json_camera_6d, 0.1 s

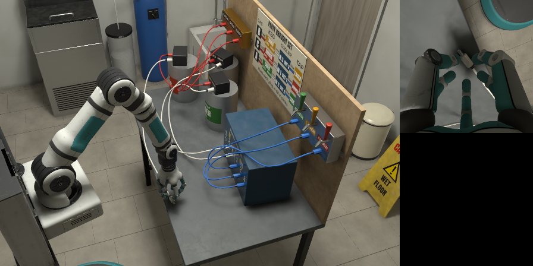R -124 257 1777, 3 78 63, -47 -55 70, 42, tips 0 -29 146, 28 -9 147, 17 23 147, -17 24 147, -28 -9 147. Base. Camera 1452, 0 -74 -68
{"arm": {"position": [-0.124, 0.257, 1.777], "rotation": [-0.884, 0.314, -0.346, -0.467, -0.547, 0.695], "gripper": 0.042, "thumb": [0.000, -0.029, 0.146], "index": [0.028, -0.009, 0.147], "middle": [0.017, 0.023, 0.147], "ring": [-0.017, 0.024, 0.147], "little": [-0.028, -0.009, 0.147]}, "base": [0.000, 0.000, 0.000]}

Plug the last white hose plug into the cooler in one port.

{"arm": {"position": [-0.123, 0.275, 1.792], "rotation": [-0.891, 0.305, -0.336, -0.453, -0.556, 0.697], "gripper": 0.042, "thumb": [0.000, -0.029, 0.146], "index": [0.028, -0.009, 0.147], "middle": [0.018, 0.024, 0.147], "ring": [-0.017, 0.024, 0.147], "little": [-0.028, -0.009, 0.147]}, "base": [0.000, 0.000, 0.000]}
